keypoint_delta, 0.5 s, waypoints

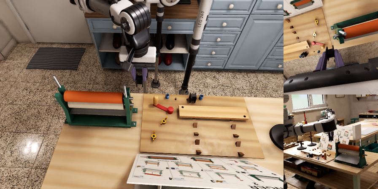R -19 474 431, 1 100 0, -100 1 9, 24. Base. Camera 707, -2 80 60, 100 2 0

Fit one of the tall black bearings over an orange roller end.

R453506470490500502505499498 B500500500
